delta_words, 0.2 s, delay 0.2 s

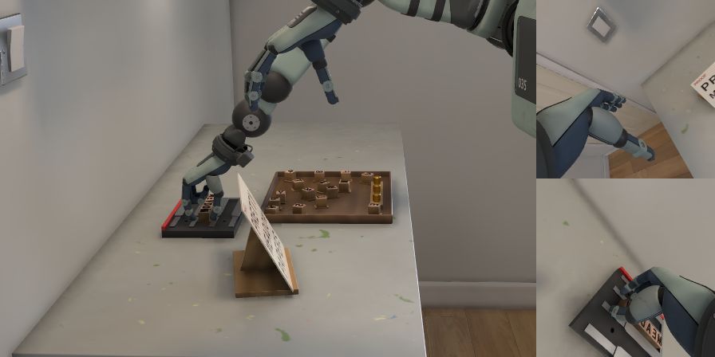R -138 506 1543, 0 100 0, -99 1 11, 14, tips 13 20 104, 13 57 105, 5 36 62, -8 34 55. L 23 212 1097, 0 100 0, 100 0 9, 81, tips 13 10 103, 18 -89 104, 3 -89 105, -11 -90 102. Base. Camera 540, -1 28 96, 100 4 0

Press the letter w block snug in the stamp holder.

R down 2 near 1 close 11t500507500i501491500m500500500r500500500 L right 0 B500500500
